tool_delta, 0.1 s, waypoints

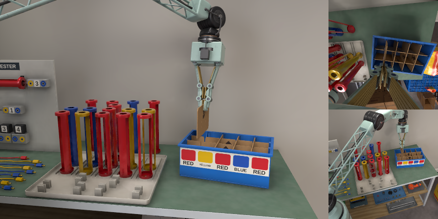R 152 246 1176, -9 96 -25, 94 0 -35, 1. Base. Camera 1311, 0 22 98, 100 1 0

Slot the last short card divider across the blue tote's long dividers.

R503501506499501499499 B500500500
